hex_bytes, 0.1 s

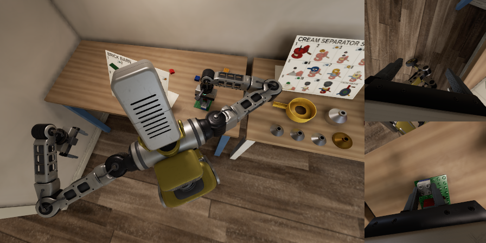R 50 858 479, -6 99 -16, -92 0 38, 31. L -599 755 215, 0 100 0, 20 0 98, 110. Base. Camera 907, -9 92 39, 100 10 0

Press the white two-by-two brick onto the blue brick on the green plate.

7FB7F7827800800800FCA800800800800800800000800800800
